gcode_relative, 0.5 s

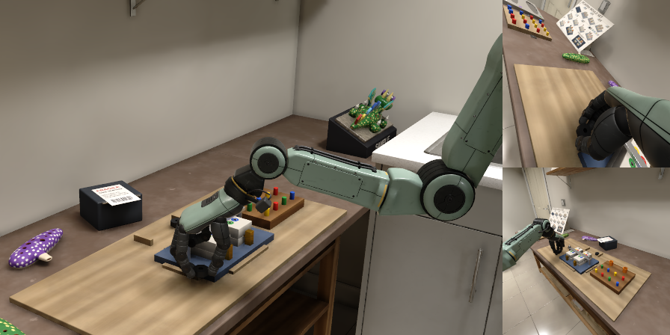R 465 455 855, 0 0 -100, 61 79 0, 22, tips 20 35 148, 31 76 150, 9 76 149, -13 52 67. Base. Camera -459 1140 1477, 71 -62 -33, -64 -76 5

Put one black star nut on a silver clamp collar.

G91 G1 X69.7 Y-19.3 Z67.1 A0.1 B0.1 C13.7 S7.4
